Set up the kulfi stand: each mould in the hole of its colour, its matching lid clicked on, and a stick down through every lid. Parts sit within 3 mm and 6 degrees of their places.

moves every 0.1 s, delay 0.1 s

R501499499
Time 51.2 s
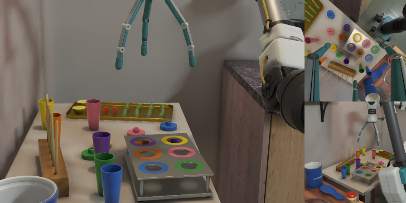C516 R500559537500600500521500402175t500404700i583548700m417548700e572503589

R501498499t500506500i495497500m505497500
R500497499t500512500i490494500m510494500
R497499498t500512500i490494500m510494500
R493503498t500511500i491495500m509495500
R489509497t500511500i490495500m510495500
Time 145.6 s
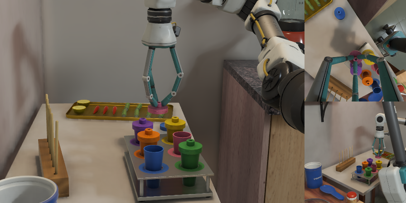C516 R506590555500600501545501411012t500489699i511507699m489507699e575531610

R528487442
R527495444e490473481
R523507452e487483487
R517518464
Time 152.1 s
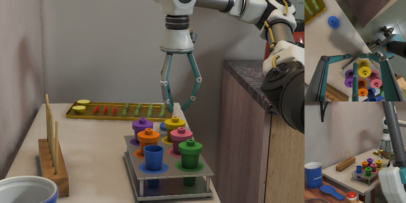C516 R516597567500600499545499411029t500479699i518511700m482510700e589541613

R497522563
R496522563
R497522562e515506499
R497522558e510508501
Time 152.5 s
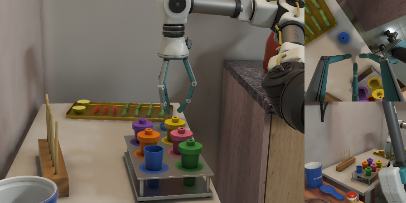C516 R515605589500600499545499411029t500479699i518511700m482510700e600542612

R498521550e505508502
R499518536
R500514522
R500508510
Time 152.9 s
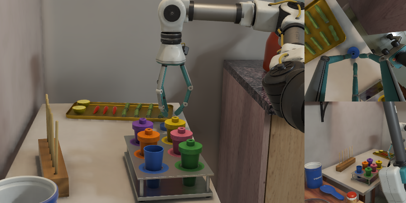C516 R514612606500600499545499411029t500479699i518511700m482510700e604545612

hold
hold
hold
hold
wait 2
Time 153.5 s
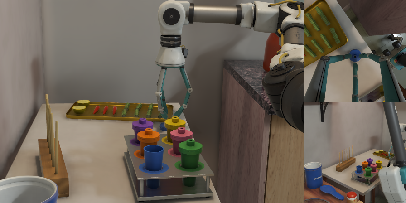C516 R514614607500600500545500411029t500479699i518511700m482510700e604545612

R501498499
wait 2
R500502498
R500506498
R500510498
R501512498t500503500i497498499m503498499
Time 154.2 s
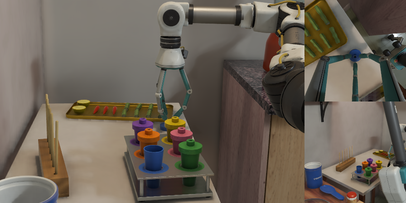C516 R514615607500600500545500411029t500479699i518511700m482510700e604545612

R501511499t500505500i495496499m505497499
R501508499t500505500i495497500
Rt500505500i496498500m504498500
Rt500505500i496498500m504498500
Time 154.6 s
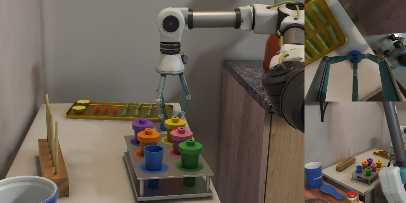C516 R514619607500600500545500411018t500484699i513508699m487508699e604545613

Rt500505500i496497500
Rt500501500i499499500m501499500
Rt500505498i494496497m506496498
Rt500509496i488493494m511493495
R501496499t500511496i486491494m514492494
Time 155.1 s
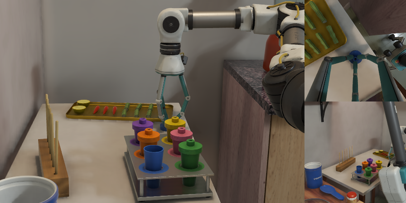C516 R514619607500600500545500411014t500487700i512507700m488507700e604545613

R501491498
R501481496m513494495
R500469493e495499500
R499458485e492497501
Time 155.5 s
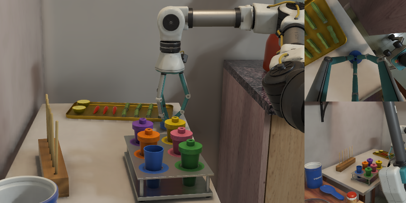C516 R514617607500600500545500411012t500488699i511507699m489506699e604545612

R498452473e487496501
R498453461e482494502
R497458452e480485499
R496465445e479478496
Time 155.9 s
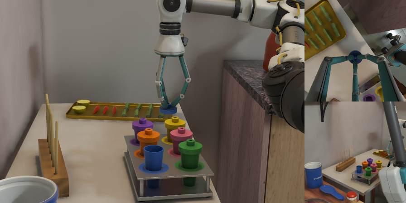C516 R513602599500600500545500411012t500488699i511507699m489506699e601543612

R496472441e475479495
R496479438
R495484437
R495487437
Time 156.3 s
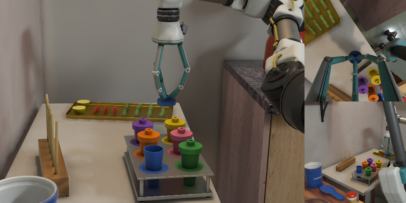C516 R510592580500600501545501411012t500488699i511507699m489506699e593536611

R495489436
R496492435
R496493435
R496494435m514495495
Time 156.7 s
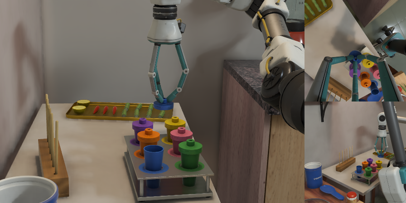C516 R508589558500600501545501411012t500488699i511507699m489506699e579529609

R495494434e465464473
R494495434e466462468
R494495434e468462464
R495496435
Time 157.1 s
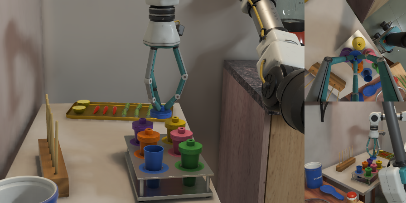C516 R506587536500600501545501411012t500488699i511507699m490507699e567515599

R495497435e466470460
R495503439e459484467
R495509446e454498476
R497514460e460505485
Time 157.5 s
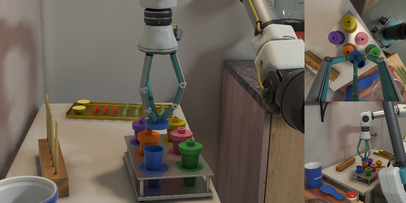C516 R503587513500600501545501411012t500488699i511507699m490507699e556502584

R499514476e473507493
R501511489
R501506496
Rt500509497i485493494m513493495
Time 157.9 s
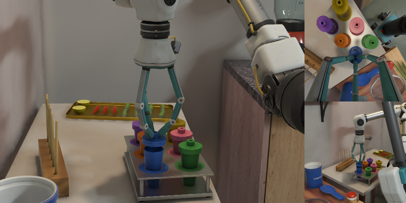C516 R502592503500600500545500411012t500488699i511507699m490507699e545503579

hold
hold
hold
hold
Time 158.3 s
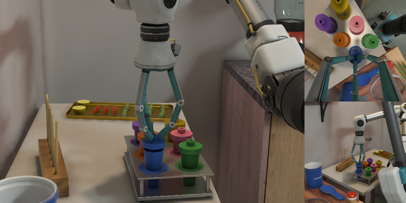C516 R502593503500600500545500411012t500488699i511508699m489506699e545503580

R501502499
R501504499
R501507500i486491494m514495495
R502509500
R502512499
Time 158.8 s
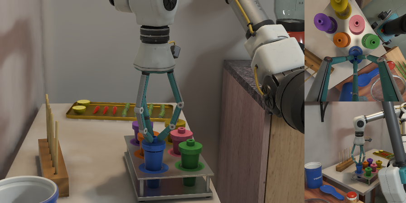C516 R502594503500600500545500411012t500488699i511507699m489506699e544503579

R502515499
R502517499e489508502
R502519499e487512504
R502518499t500510497i486492496m511493496e487512504
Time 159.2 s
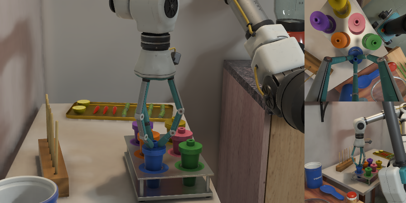C516 R502597503499600500545500411012t500488699i511506698m490506698e543504579

hold
hold
hold
R501508501
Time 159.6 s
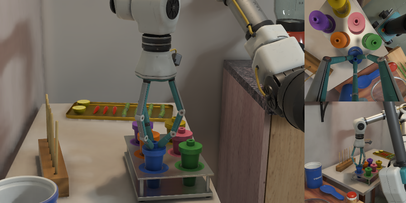C516 R502598502499600500545500411012t500487698i511506697m490506698e541505580

R500499501
R500490501
R501483500
R502484500
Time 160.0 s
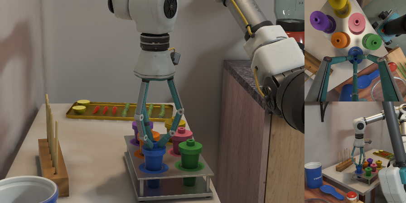C516 R502597503500600500545500411012t500488698i512507699m490506698e542505580

R503489499
Ri486491494m513493495
hold
hold
